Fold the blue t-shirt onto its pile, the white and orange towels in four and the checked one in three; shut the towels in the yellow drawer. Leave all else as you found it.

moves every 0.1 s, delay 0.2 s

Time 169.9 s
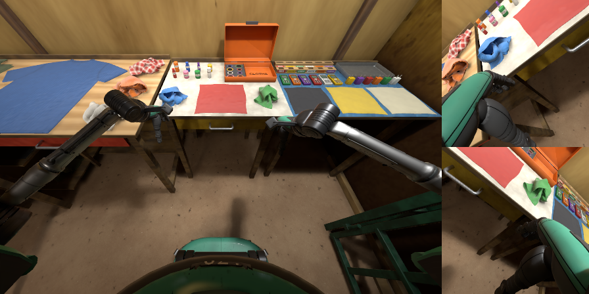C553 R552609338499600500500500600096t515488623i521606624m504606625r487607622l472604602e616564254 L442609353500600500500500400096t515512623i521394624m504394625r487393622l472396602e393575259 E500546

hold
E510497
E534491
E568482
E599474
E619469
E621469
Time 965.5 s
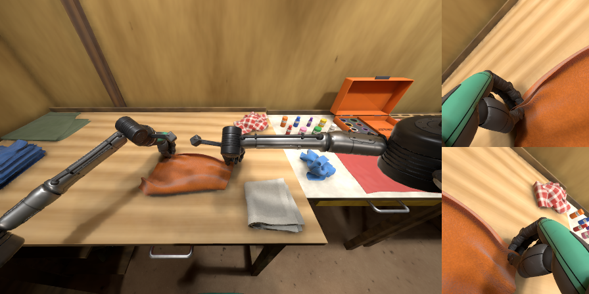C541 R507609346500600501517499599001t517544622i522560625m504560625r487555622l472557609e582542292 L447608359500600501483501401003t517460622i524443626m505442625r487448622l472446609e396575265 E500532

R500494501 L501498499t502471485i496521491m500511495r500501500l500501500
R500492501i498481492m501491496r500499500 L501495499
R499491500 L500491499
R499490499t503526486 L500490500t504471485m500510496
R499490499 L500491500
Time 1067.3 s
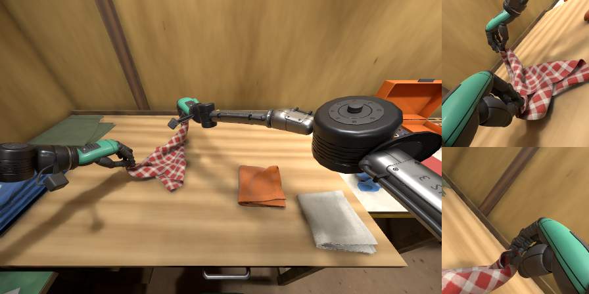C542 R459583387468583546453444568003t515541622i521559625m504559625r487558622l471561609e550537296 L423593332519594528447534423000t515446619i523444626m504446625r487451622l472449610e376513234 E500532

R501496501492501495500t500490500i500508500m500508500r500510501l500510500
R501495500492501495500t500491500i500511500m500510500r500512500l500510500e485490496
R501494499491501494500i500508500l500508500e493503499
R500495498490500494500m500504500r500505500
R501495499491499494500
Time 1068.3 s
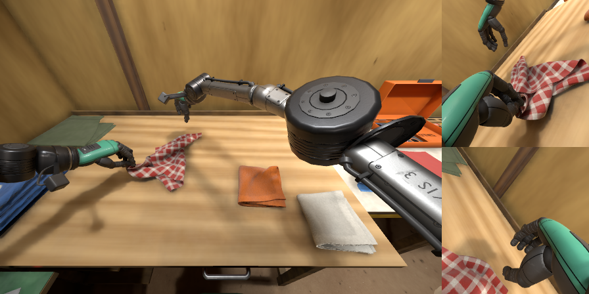C542 R460580386486597521446475580038t515520625i521573625m504573625r487574622l472576609e536530293 L423593332519594528447534423000t515446619i523444626m504446625r487451622l472449610e377513234 E500532

hold
hold
hold
R500498500
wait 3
R501498496t500499500i500501500m500501500r500501500l500501500e507498503
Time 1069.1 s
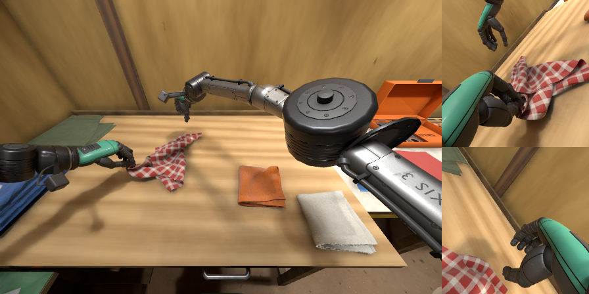C542 R460580386486597521446475580038t515520625i521573625m504573625r487574622l472576609e535530293 L423593332519594528447534423000t515446619i523444626m504446625r487451622l472449610e376513234 E500532

R503496493499501500500e513494503
R505493487499502499500i500501500e519488503
R506489482499503499500e524484502
R507487478499504499500e526481500
R507487475498504500500
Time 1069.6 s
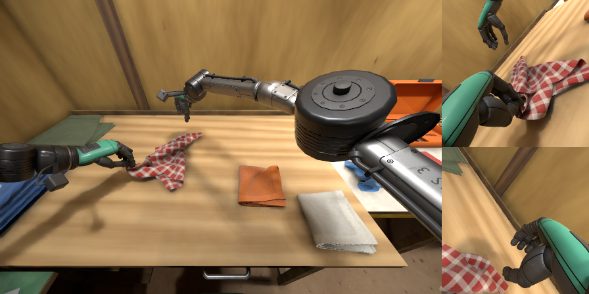C542 R461578383487597520447476581039t515520625i521574626m504574625r487575622l472576609e540528294 L423593332519594528447534423000t515446619i523444626m504446625r487451622l472449610e376513234 E500532

R507488475498504499500
R507490475498504499500
R506494474498504499500
R505499473498504499500e510483495
R503504473497504499500e506485495
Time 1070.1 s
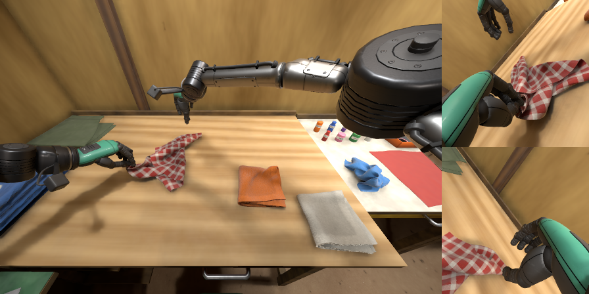C542 R465572371490598519453479585040t515520625i521574626m504574625r487575622l472576609e552517293 L423593332519594528447534423000t515446619i523444626m504446625r487451622l472449610e376513234 E500532

R502508474497505499500
R501510474498505499500
R500511473498505499500
R501512473498505499500
R501512473498505500500e499493497
